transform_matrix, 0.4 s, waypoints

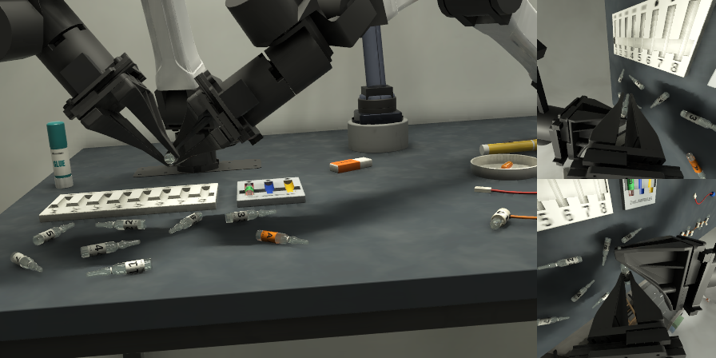R 373 -306 87, 18 60 -78, -10 80 59, 10. L 335 -298 79, 1 -84 -54, 18 53 -83, 10. Camera 1046 -216 218, -97 3 -24, 4 100 -7
right matrix: -0.980 -0.097 0.176 0.373 0.028 0.801 0.598 -0.306 -0.199 0.591 -0.782 0.087; gripper: 0.010
left matrix: -0.983 0.184 0.006 0.335 0.095 0.533 -0.841 -0.298 -0.158 -0.826 -0.541 0.079; gripper: 0.010

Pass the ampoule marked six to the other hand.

right matrix: -0.980 -0.098 0.176 0.373 0.027 0.801 0.598 -0.306 -0.199 0.590 -0.782 0.088; gripper: 0.028
left gripper: 0.006
